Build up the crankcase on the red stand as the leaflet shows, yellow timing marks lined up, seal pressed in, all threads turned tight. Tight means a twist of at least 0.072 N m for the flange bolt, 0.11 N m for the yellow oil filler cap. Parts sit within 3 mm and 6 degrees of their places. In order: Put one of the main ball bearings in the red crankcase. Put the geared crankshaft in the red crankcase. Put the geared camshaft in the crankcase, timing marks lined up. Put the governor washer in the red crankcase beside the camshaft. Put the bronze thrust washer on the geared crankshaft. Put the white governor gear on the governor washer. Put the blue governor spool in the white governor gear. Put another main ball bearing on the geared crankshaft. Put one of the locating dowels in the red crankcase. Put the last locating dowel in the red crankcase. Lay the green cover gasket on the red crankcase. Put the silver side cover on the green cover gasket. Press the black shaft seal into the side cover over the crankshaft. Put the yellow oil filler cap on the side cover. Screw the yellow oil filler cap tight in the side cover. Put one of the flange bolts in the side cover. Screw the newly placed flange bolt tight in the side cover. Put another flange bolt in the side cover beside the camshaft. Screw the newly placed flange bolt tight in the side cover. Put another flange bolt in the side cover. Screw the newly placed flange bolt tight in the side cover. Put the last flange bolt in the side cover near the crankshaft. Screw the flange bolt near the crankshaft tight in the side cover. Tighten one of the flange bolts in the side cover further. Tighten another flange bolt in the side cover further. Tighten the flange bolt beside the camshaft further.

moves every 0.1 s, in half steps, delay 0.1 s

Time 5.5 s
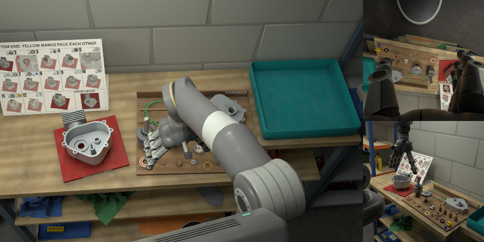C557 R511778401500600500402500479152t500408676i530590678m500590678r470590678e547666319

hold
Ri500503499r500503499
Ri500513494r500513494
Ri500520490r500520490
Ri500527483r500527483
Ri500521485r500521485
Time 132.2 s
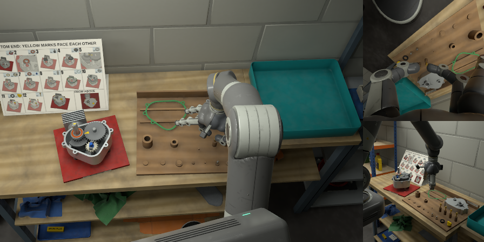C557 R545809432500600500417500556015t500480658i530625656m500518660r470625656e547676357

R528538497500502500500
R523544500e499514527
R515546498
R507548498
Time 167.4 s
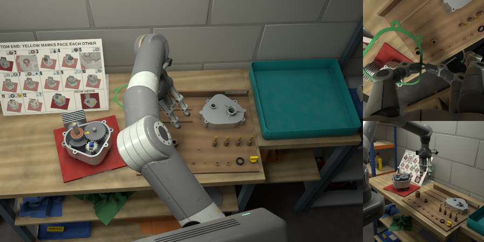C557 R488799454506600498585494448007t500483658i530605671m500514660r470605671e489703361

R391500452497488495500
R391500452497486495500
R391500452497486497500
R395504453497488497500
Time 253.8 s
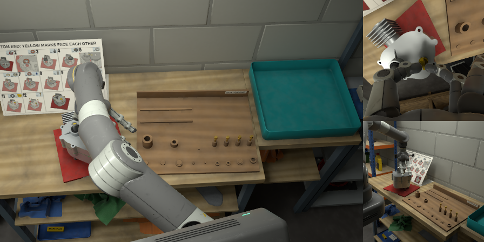C557 R442814442500600500587500451006t500484658i530623658m500513661r470625657e473716352

R502492501500526500500t500502499
R502486501500458500500
R502488501500418500500t500502499
R500494500500402500500t500500501
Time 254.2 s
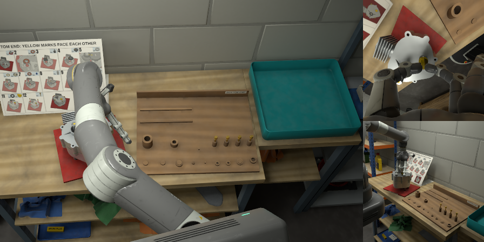C557 R442812442500600500586500449003t500486657i530623658m500512660r470625657e474714353

R500498500501398498500t500499501m500501500
R500498500500398500500
R500498500500398500500
R502500501500398500500
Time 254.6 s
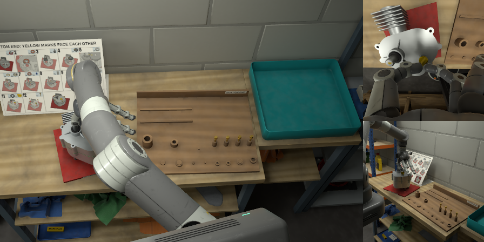C557 R442812442500600500597500524004t500485658i530623658m500513660r470625657e481709357

R500500500500398500500
R500500500500398500500
R500498500500398500500e522488516
R500500500500398500500
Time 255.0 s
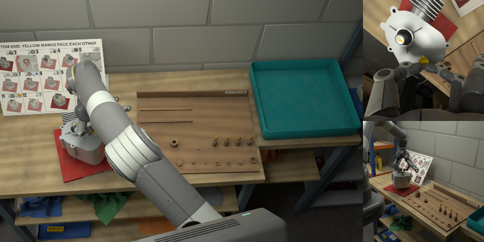C557 R442812442500600501550499586005t500485658i530623658m500513660r470625657e486706361

R500500500500398500500
R502500501500398500500
R500500500500398500500
R500498500500400500500
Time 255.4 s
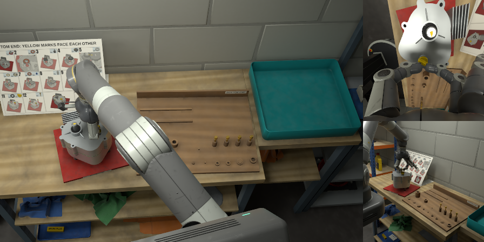C557 R442812442500600501473499596005t500485658i530623658m500513660r470625657e492704366

R500498500500400500500
R500500500501406498500
R500500500501442498500
R500500500498482499500
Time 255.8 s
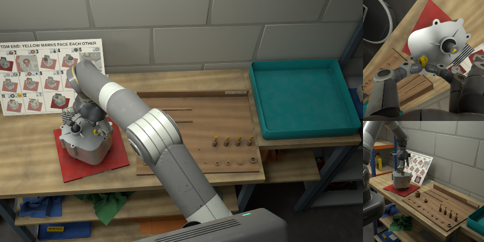C557 R442812442500600501416499555005t500485658i530623658m500513660r470625657e496703369

hold
hold
hold
R499500498500500500500
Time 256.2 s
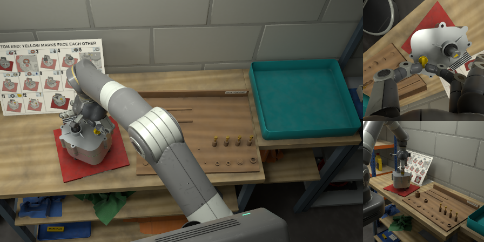C557 R442812442500600500415500552005t500485658i530623658m500513660r470625657e497703370

hold
hold
R502506501500492500500
R502514501
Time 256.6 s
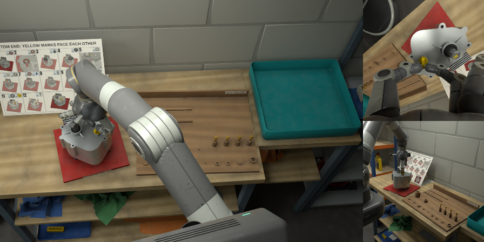C557 R442812442500600500414500551005t500485658i530623658m500513660r470625657e497703370

R499512502500534500500
R498504499500580500500e476504481
R500498500502598501500
R498498499502600501500
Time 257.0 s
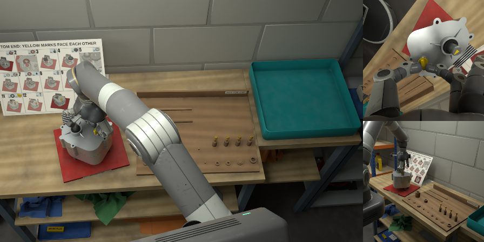C557 R442814442500600500438500579006t500484658i530623658m500514660r470625657e493704367

R500500500499600502500m500499500
R500500500499600502500t500501499
R500500500500600500500
R500500500500600500500
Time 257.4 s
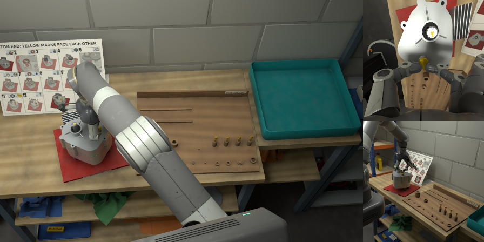C557 R442814442500600500512500599006t500484658i530623658m500514660r470625657e488706363

R502500501500600500500t500502499e471514478
R502500501500600500500
R501500498500600500500
R502500499500600500500m500498499
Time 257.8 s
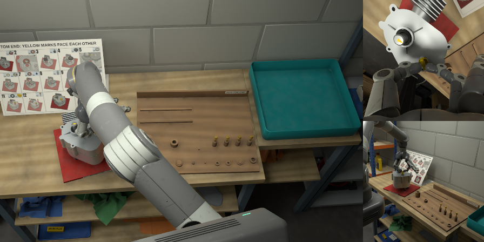C557 R442814442500600500578500562006t500484658i530623658m500514661r470625657e482709358

R502502499500600500500t500502498
R500502500500600500500
R500500500500600500500
R500500500500600500500
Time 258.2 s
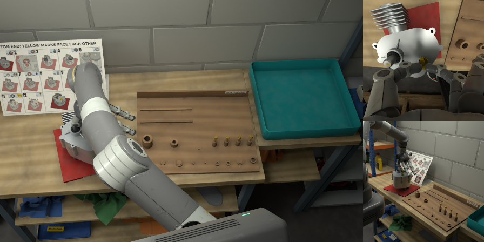C557 R442814442500600500599500489006t500485658i530623658m500513660r470625657e476713354

R501500498500600500500t500502499m500498499
R501498498500588500500e474528481
R500492500500526500500
R500486500500458500500
